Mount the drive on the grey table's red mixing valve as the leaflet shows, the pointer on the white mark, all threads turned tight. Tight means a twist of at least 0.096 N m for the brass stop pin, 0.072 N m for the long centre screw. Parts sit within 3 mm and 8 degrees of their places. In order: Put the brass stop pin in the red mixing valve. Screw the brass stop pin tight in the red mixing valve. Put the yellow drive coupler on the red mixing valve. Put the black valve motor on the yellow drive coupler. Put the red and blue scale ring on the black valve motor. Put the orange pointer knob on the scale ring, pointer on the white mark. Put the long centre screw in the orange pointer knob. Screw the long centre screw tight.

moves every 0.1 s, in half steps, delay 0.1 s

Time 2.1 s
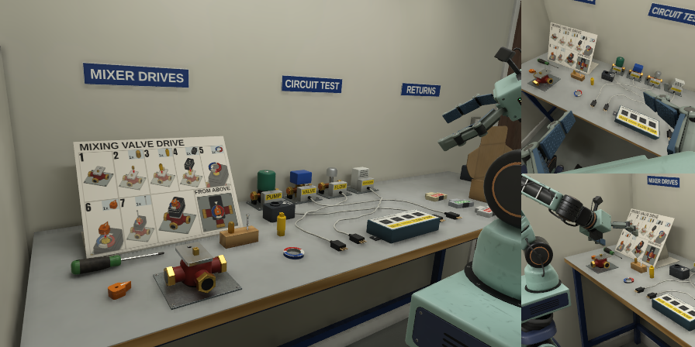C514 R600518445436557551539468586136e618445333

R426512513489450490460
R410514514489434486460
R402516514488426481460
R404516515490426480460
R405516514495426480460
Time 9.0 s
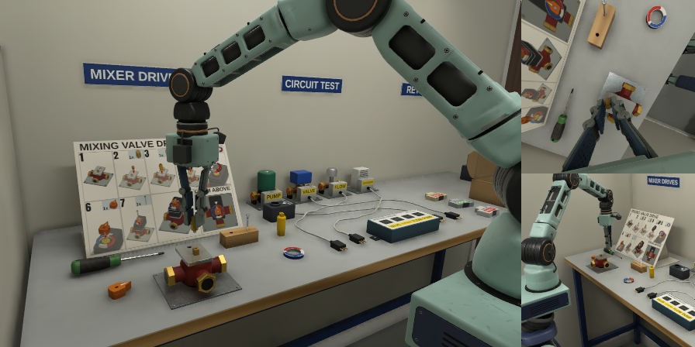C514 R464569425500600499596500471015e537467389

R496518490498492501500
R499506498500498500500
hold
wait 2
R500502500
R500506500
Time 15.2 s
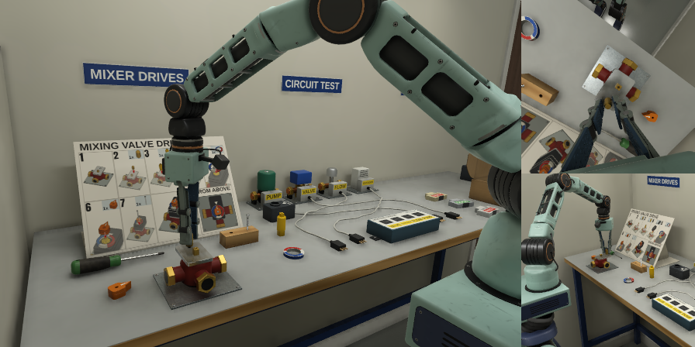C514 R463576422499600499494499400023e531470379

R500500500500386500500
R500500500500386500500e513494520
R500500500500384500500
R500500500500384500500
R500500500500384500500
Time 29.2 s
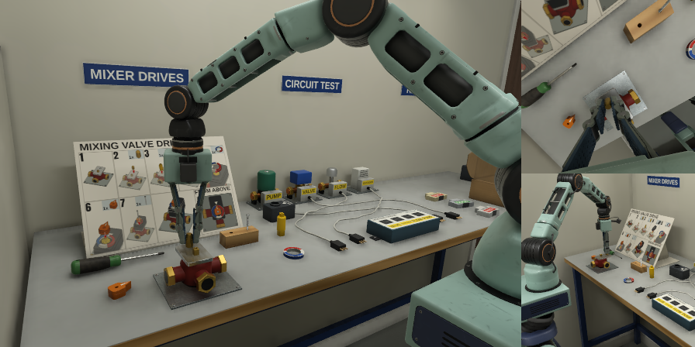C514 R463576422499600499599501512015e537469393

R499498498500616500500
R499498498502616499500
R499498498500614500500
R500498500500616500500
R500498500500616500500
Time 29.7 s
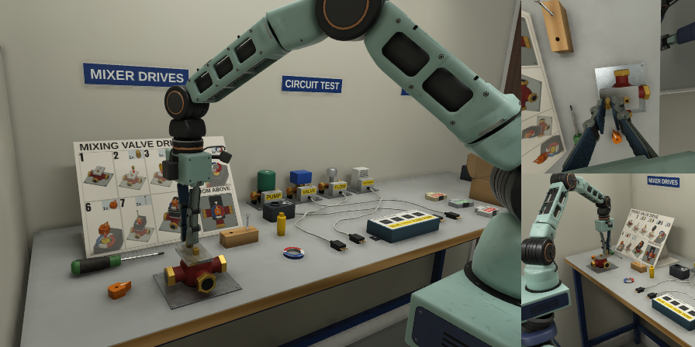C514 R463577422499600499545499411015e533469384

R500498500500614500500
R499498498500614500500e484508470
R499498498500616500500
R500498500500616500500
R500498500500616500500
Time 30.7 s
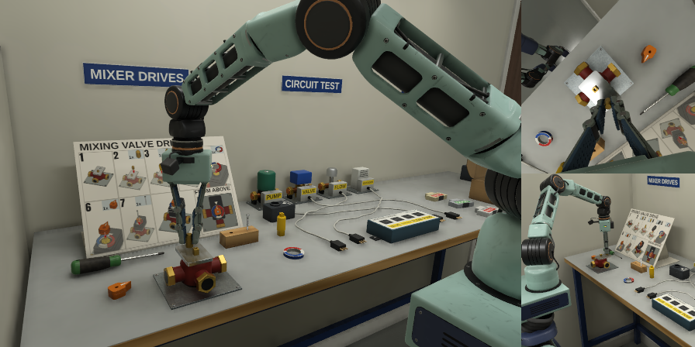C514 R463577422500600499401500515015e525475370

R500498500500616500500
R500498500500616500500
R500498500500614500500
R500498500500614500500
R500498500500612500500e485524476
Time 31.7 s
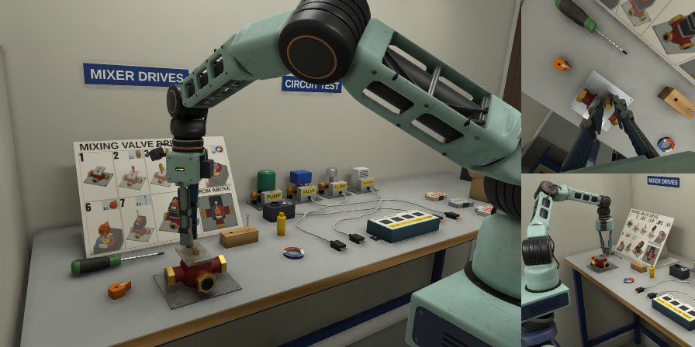C514 R463577423499600499507501600023e520483361

R500502500500394500500
R501500502500384500500e511482521
R500500500500382500500
R499500498500382500500
R500500500500384500500
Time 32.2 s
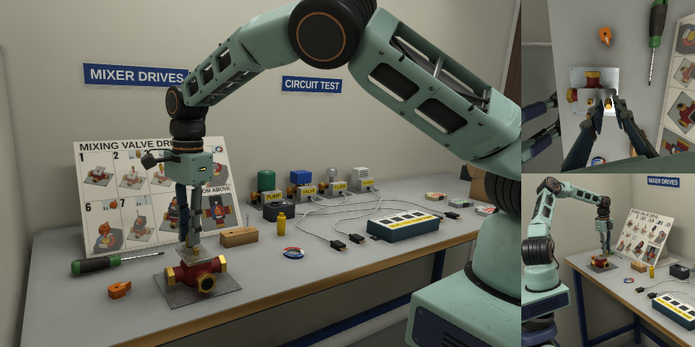C514 R462577422499600499413500549023e524477367

R501500502500382500500e512486523
R500500500500384500500
R500500500500384500500
R501498502500384500500
R500498500500382500500
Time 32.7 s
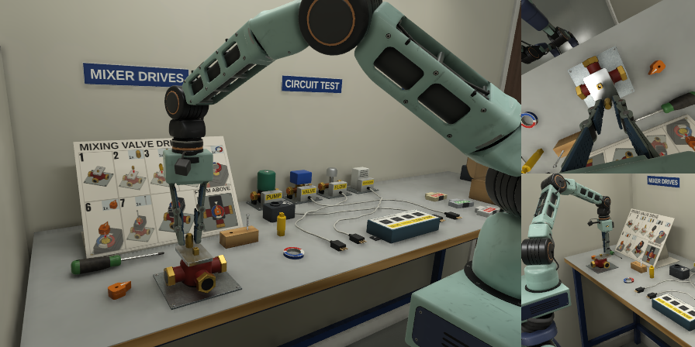C514 R463577422499600499412499453023e527473373

R500500500500384500500e511492521
R500500500500382500500
R499500498500384500500
R500500500500384500500
R500500500500384500500
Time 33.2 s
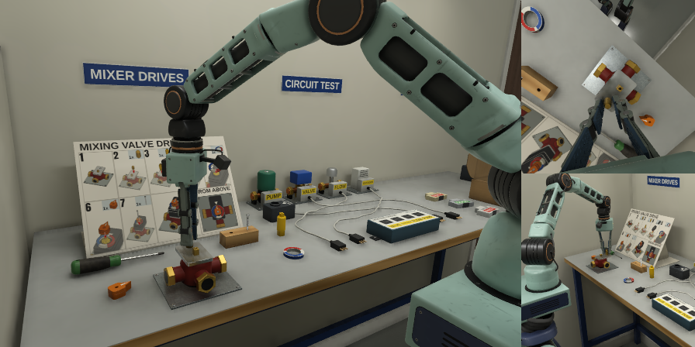C514 R463577422499600499504499400023e531471380

R500500500500386500500
R500500500500382500500e512496523
R500500500500382500500
R500500500500384500500
R501500502500384500500
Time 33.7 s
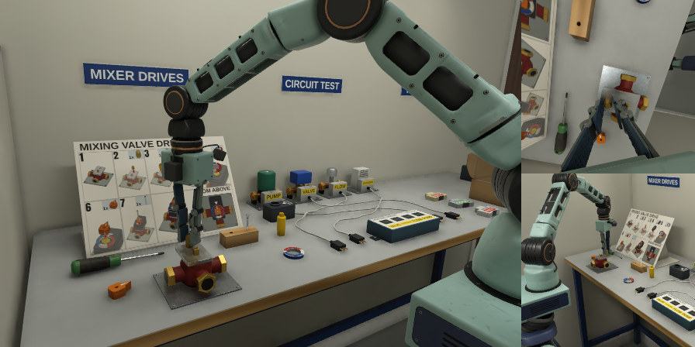C514 R462576422499600499591500458023e534469387

R500500500500386500500
R500500500500408500500
R500500500500434500500e505500511
R500500500500466500500
R500500500500490500500
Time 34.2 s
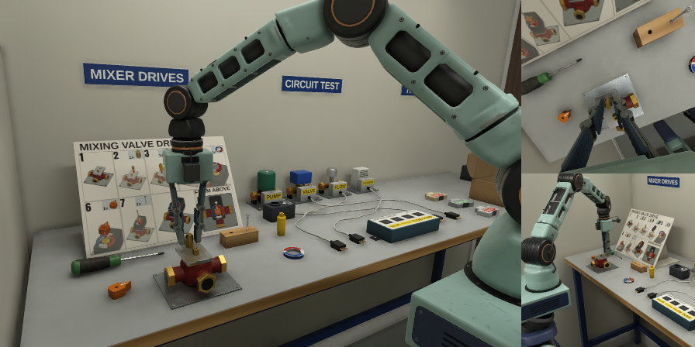C514 R462576422499600499591501540023e537469394

hold
hold
R499500498500524500486
R499500498500552500500
R500500500500582500500
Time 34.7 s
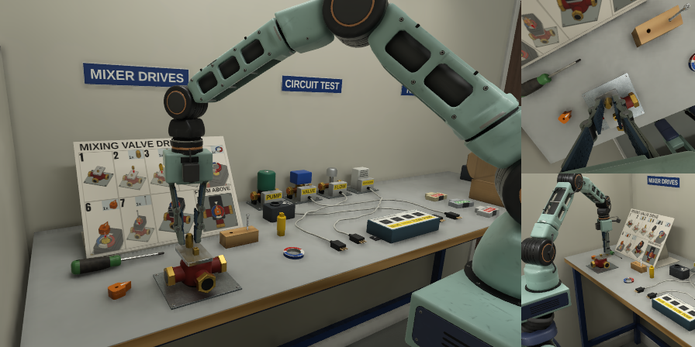C514 R462576422499600499595501530019e537469393

R500500500498602501500
R500500500500610500500
R500500500500614500500e484502467
R500500500500614500500
R500500500500614500500
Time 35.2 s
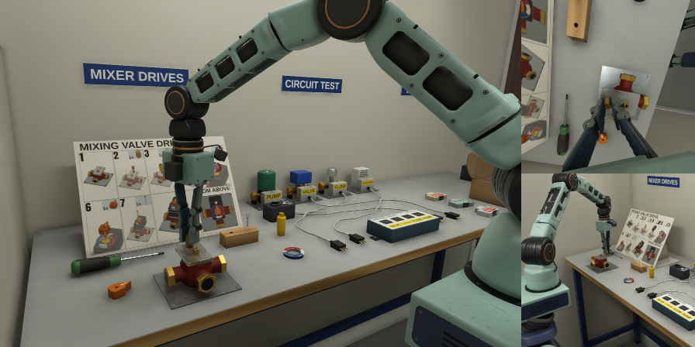C514 R463577422499600498577500437015e534469387

R500500500500612500500
R500500500500614500500
R500500500500616500500
R500500500500614500500e483510468
R500500500499612498500
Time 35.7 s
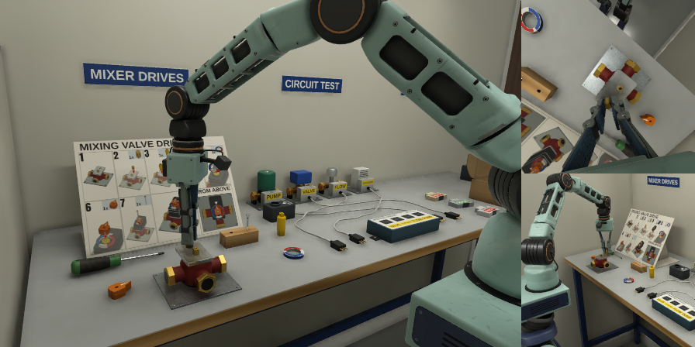C514 R463577422499600499480499402015e531470380

R499500498499612498500
R499500498500614500500
R499500498500614500500
R500500500500612500500e485514472
R500500500500612500500
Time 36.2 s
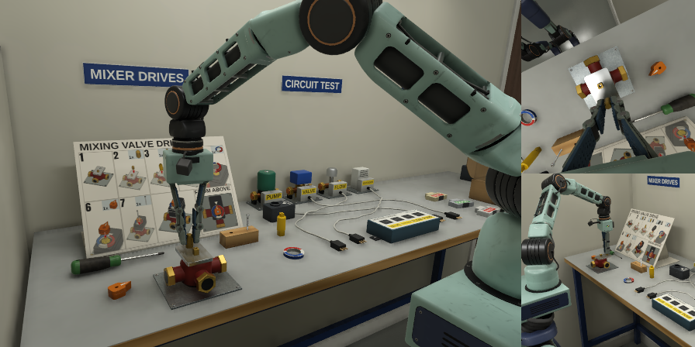C514 R463577423499600498404499471015e527473373

R499500498500612500500
R499500498500610500500
R499500498500596500500
R499500498500580500500e488516481
R499500498500574500500
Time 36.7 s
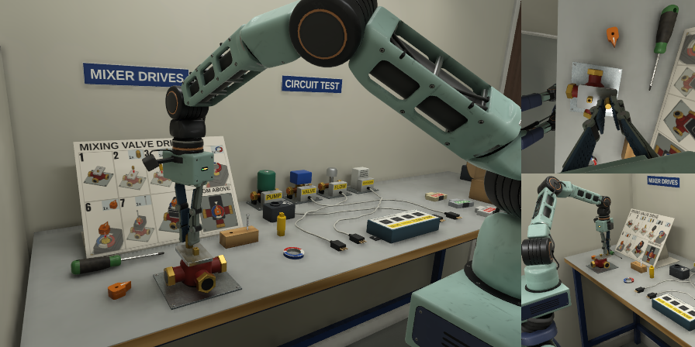C514 R463577423499600499423500563015e523477367

R500500500500572500500
R501500502500572500500
R503500501500570500500
R502500499500556500500
R502500499499538498500
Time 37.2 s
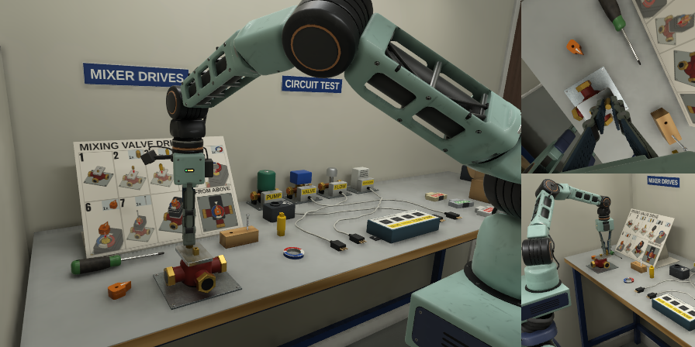C514 R462577423499600499478501597015e521480363

R502500499499526498500
R502500499500518500500
hold
hold
R500500500500500500510
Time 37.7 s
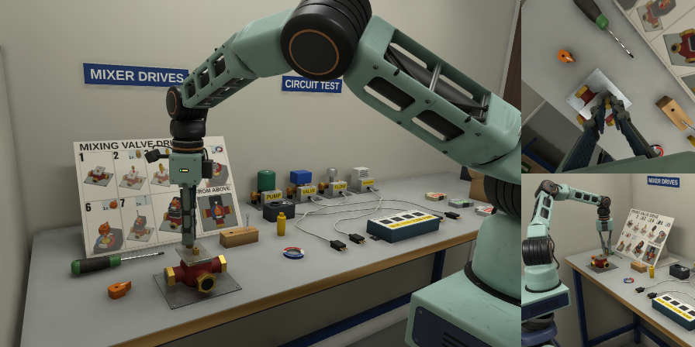C514 R463577423499600499495501600014e521482362

R500500500500500500508e495506496
hold
hold
hold
hold
R500492500
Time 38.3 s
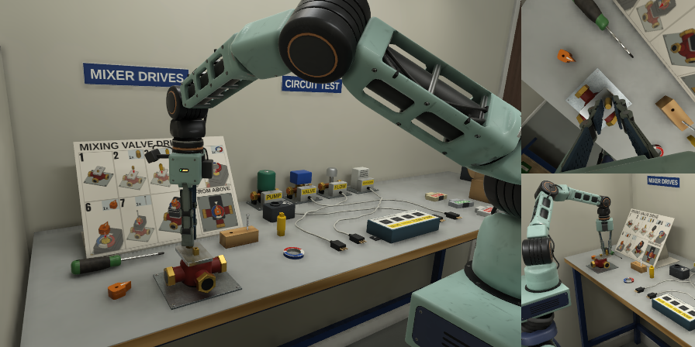C514 R463577423499600499495501600023e520482361

R500482500
R500472500
R504466502500502500530
R521462515500508507500
R542458533500514514500
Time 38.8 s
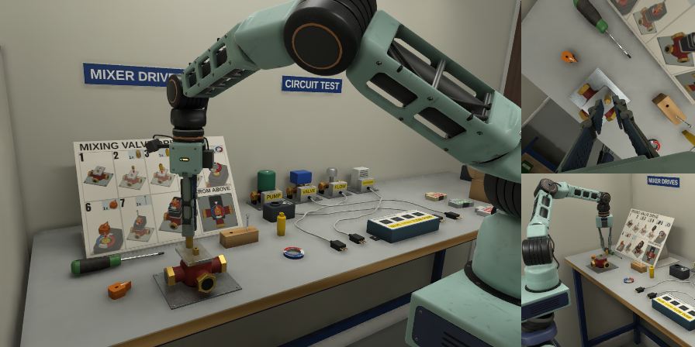C514 R463571423498600499496501600025e522480361

R568460552500522523500
R584468563502530529500
R592478568503532531500e565432509
R591486570506532532500e563442515
R589496572509532530500e564448524
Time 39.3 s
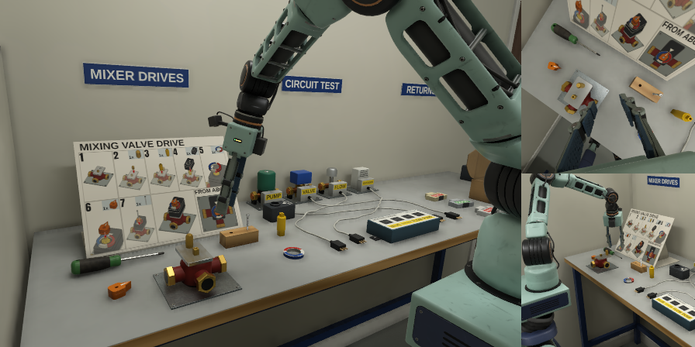C514 R484562439473596504521502598053e536462363

R593502574512532530500e567452531
R592506575514532529500e562462539
R590512576514532529500e554472544
R584522575515532528500e533488550
R581530577519532526500e506506551
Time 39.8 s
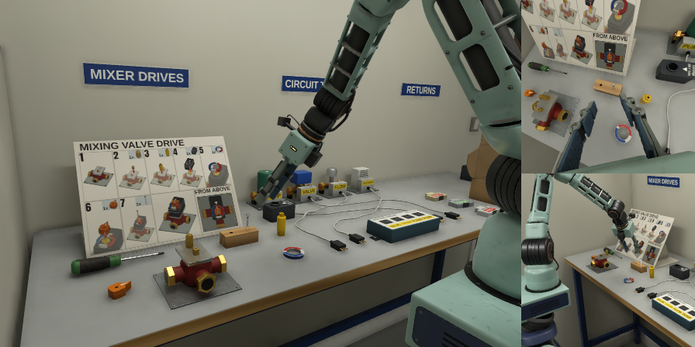C514 R508563460451583526549502587053e553450373

R566534572517528520500e474526549
R548538562514522515500e454540547
R526538545511514510500
R508530524506506506500
R501516509
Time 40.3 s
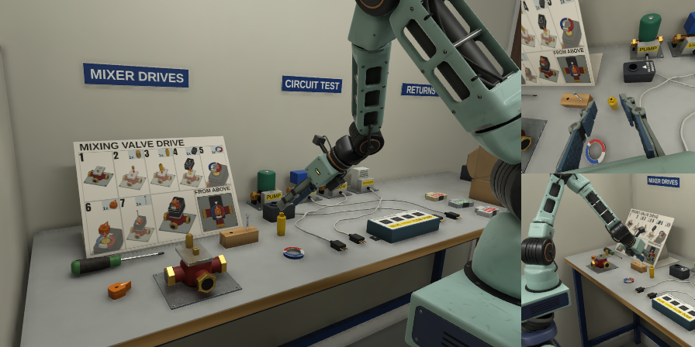C514 R522574476446571546566501575053e547457386

hold
hold
hold
hold
R493516507
R486534516
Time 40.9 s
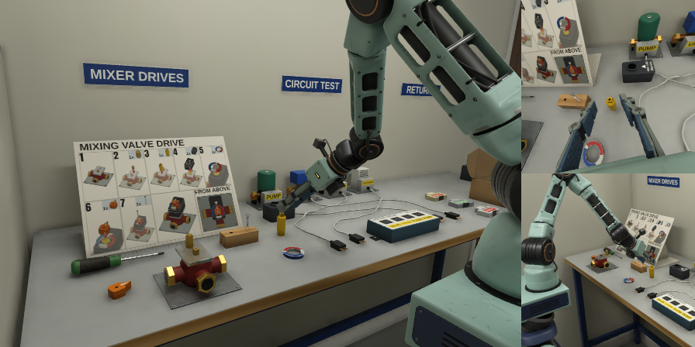C514 R522575477446570546566501575053e545460388

R483546518
R485546514
R489540509
R493530507e476532510
R497516502e485518502
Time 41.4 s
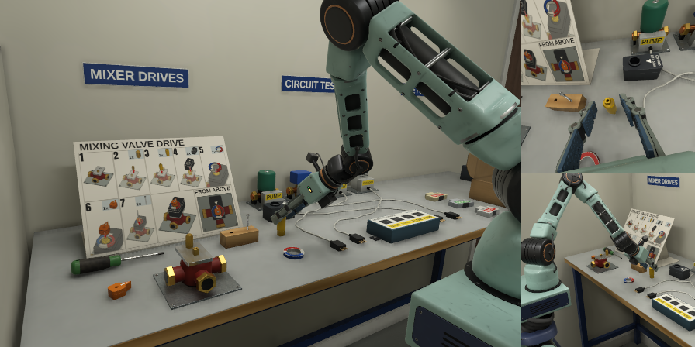C514 R518586480446570546566501575053e537469395

hold
hold
R500500500500500500463
hold
hold
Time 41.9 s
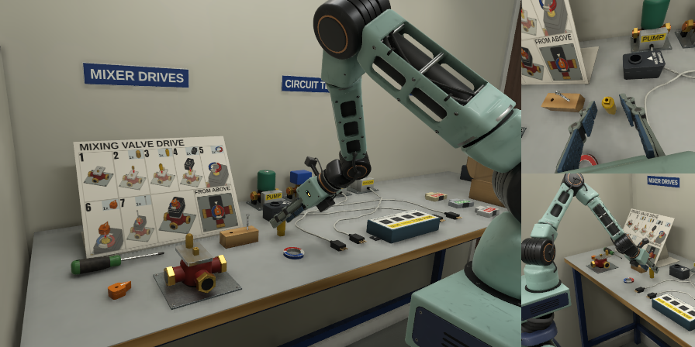C514 R518588481446570546566501575050e535472395

hold
hold
hold
hold
hold
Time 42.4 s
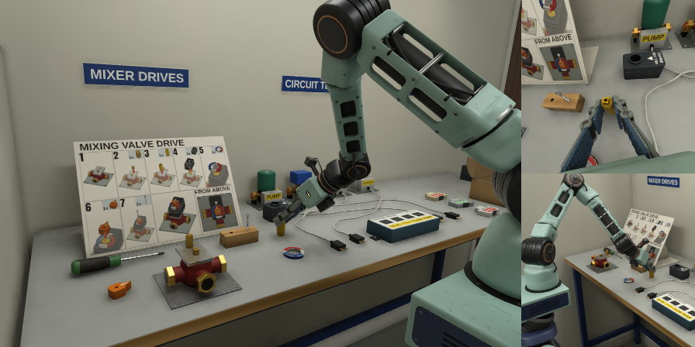C514 R518588481446570546566501575022e535472395

R500492500500500500490
R499482498
R489464486
R478448469
R461438444
R445432423
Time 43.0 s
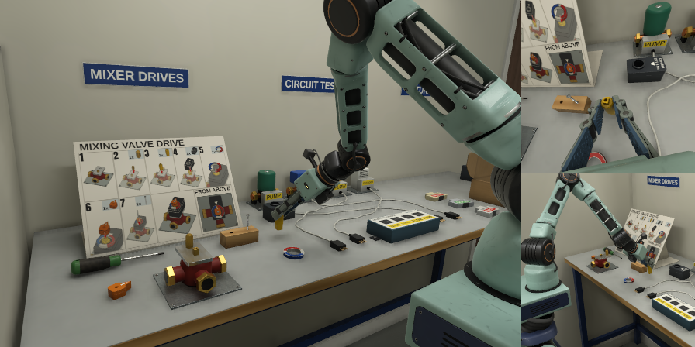C514 R515580477446570546566501575022e540465389

R434440409e551440407
R431452404500498500500
R426462400
R428470399
R427476397498498501500
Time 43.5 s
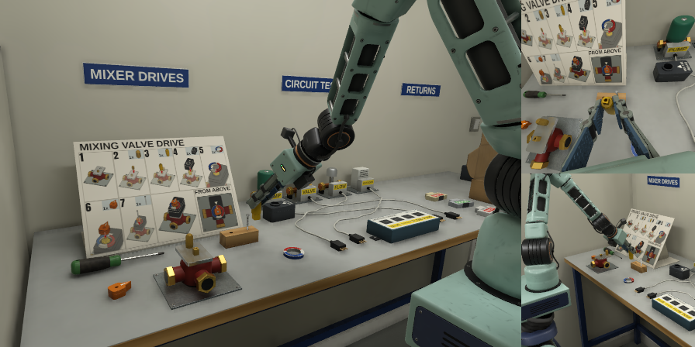C514 R498565453446570546566501576022e553450366

R424482397
R425492398500496500500e497512419
R427498397e483524409
R434506409e479530417
R448514431e479530436
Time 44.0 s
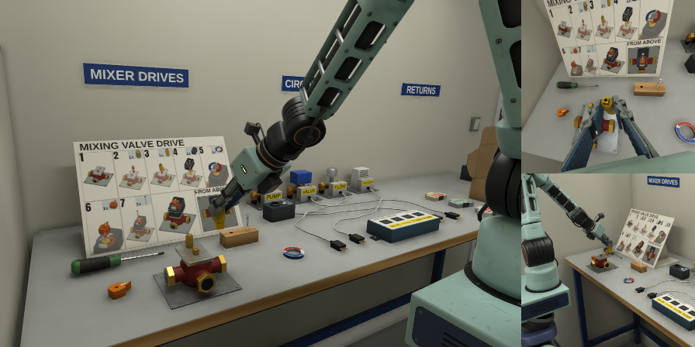C514 R476562422445571545564501577022e555452341

R465520456e478528457
R482520476498498501500e480522472
R494512490e486514485
R498504497e495504496
Re498500501
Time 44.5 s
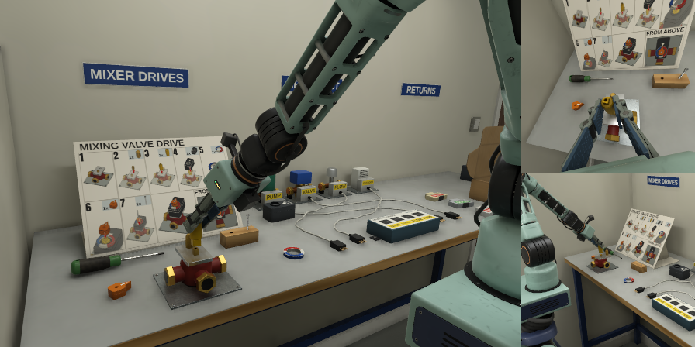C514 R470566413445570545564501577022e551457333

hold
hold
hold
R501506502500498500500
R500510500500494500500
R500510500
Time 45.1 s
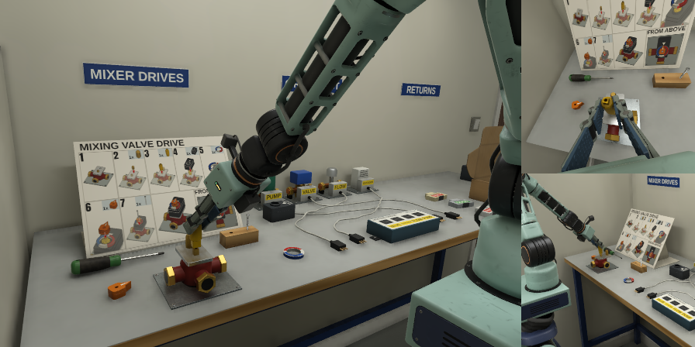C514 R470567413444571544563501578022e550457333

R500510500
R500510500
R500510500
R500510500
R500510500
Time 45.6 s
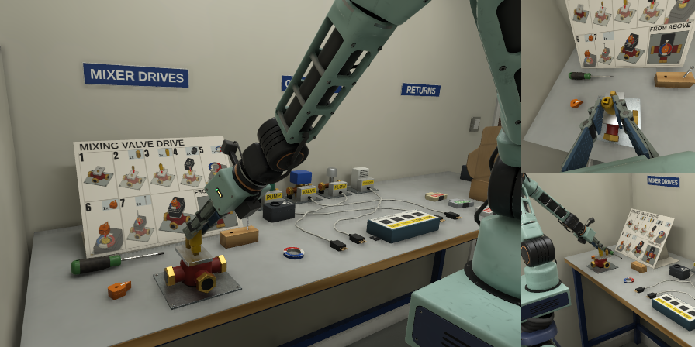C514 R470570413444570543562501579022e548459332

R500510500
R500510500
hold
hold
R500504500499500498516
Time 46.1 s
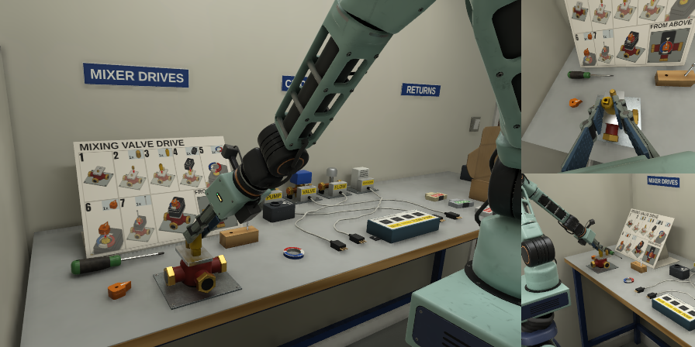C514 R470572413443570543562502579022e546462331

hold
hold
hold
R502496499
R504486495
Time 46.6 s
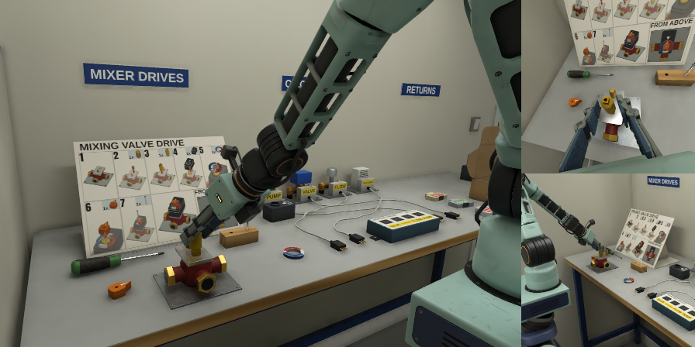C514 R470572413444571543562501579038e546461331

R509472492
R514458489
R519450493500500500540
R533454527500504500540
R552468569500508500540
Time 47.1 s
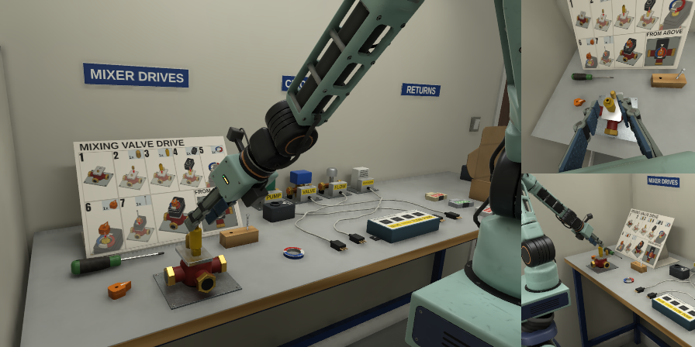C514 R474562412444571543562501579044e556453334

R561482601501510502540
R563490612501510502540
R565498615502510499540
R565502620502512499534
R562508622503512501500
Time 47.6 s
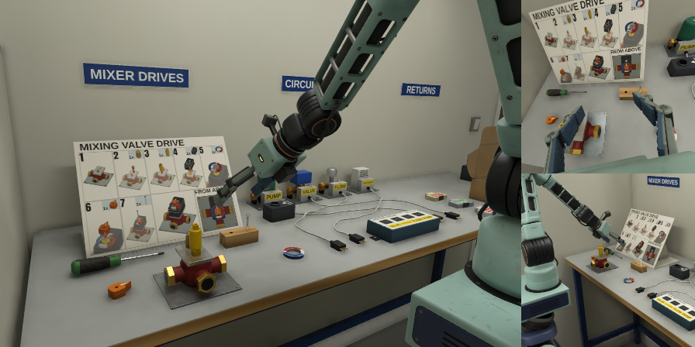C514 R491558441448570549569501573112e558448349

R561512620501512502500
R557516618501512502500
R560518623502514499500
R556524620502512499500
R552528618503512501500
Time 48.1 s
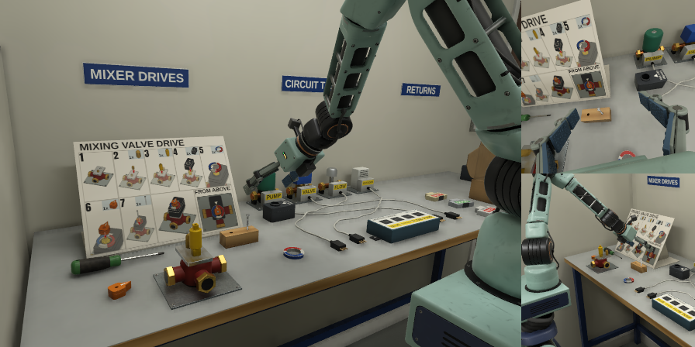C514 R506562474453569555577501564124e547454369

R551534619503512501500e453562588
R546540620503510501500e460568591
R535546605503508501500e470568585
R526548590501508502500e477566576
R514544567500506500500
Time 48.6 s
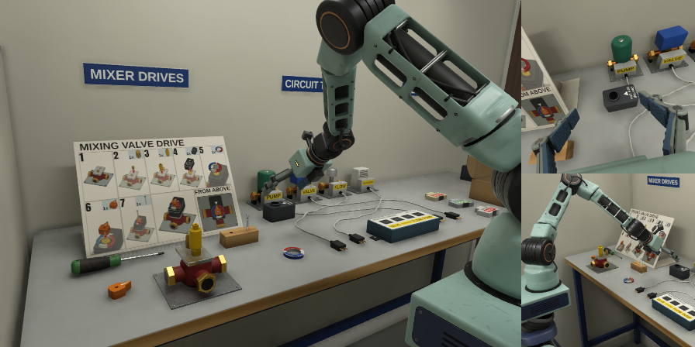C514 R518574506458569559582501557124e536470393

R503534538502504499500
R498518515
hold
R498500501
hold
hold
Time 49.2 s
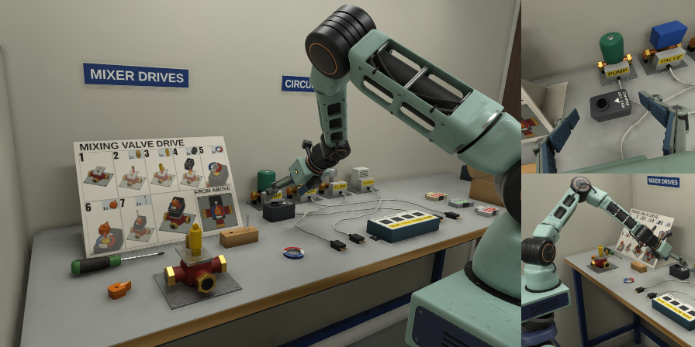C514 R519580513459568560583501555124e533479402

hold
hold
R494516506
R490536514
R488548519
R488548519
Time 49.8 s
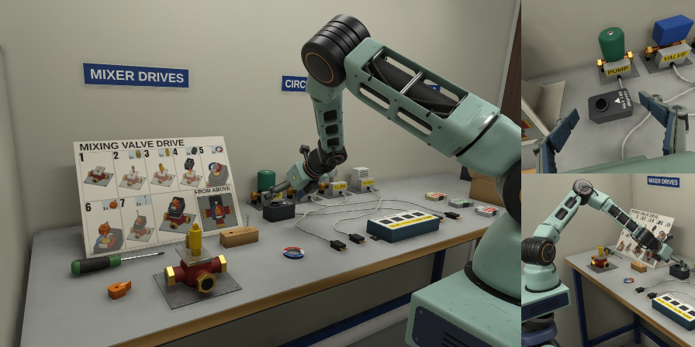C514 R518585515459568560583501555124e532482404

R491540512e485540514
R494528509
R496514505
hold
hold
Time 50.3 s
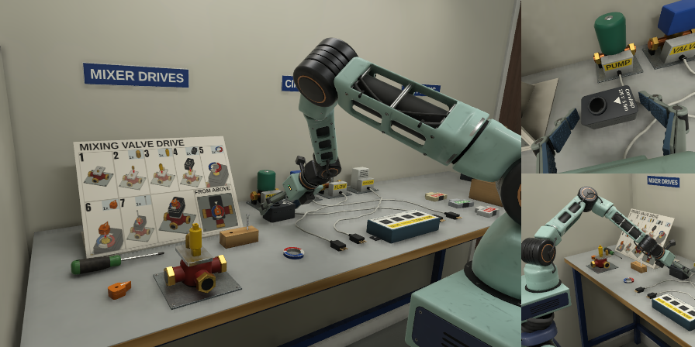C514 R516593518459568560583501555124e530491408

R499500498
R499500498500500500461
hold
hold
hold
hold
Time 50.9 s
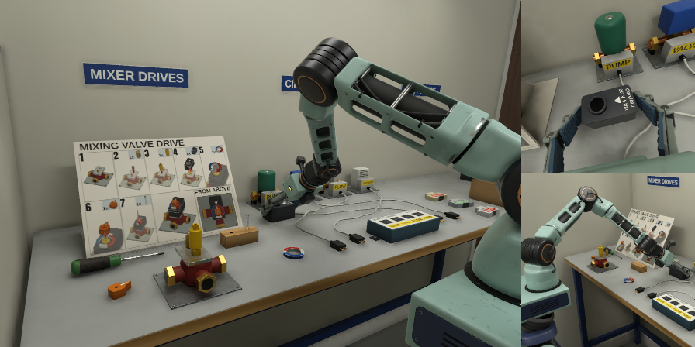C514 R516593518459568561583501555100e529491408

hold
hold
hold
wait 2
R500492500
R499482498
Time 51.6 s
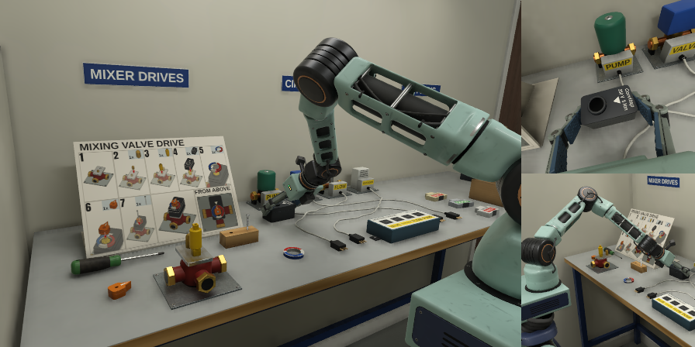C514 R516593518459568561583501555098e529491408

R490460485501492502500
R481442465501484502500
R469426439500474500500e515438460
R457420416500464500500
R450426404500458500500
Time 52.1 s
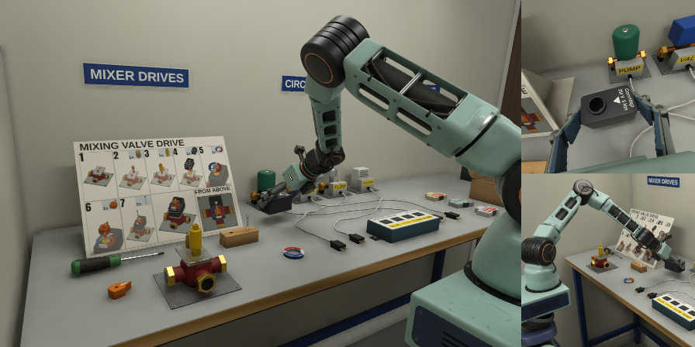C514 R512582510452568555576501565098e532481403

R445434397500454500500
R445444393500450500500e526450458
R444450391501450502500e521462461
R441456391501450502500
R441460386500450500500
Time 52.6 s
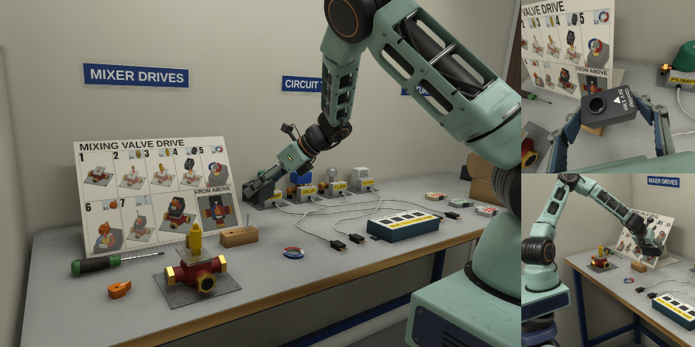C514 R498565482433568531542500591098e539465390

R440464384498448501500
R439468383498446501500e510484475
R441474386500448500500e503492475
R441478383500448500500e501494478
R442482385499448503500e496498482
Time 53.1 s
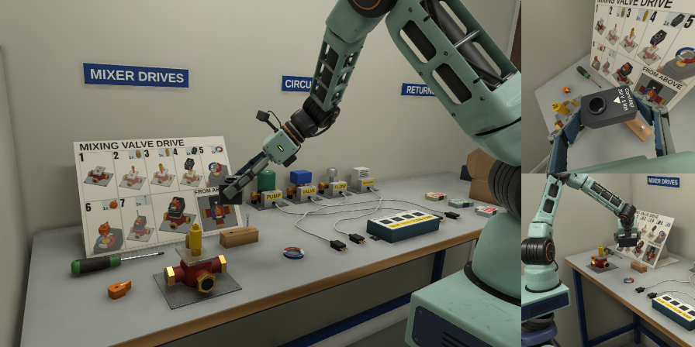C514 R482556451427568496495500600098e544459382

R445488388499450503500e489504486
R450498401500456500500e484510489
R459504419500464500500e483514492
R473512446498476501500e482514497
R486518471498488501500
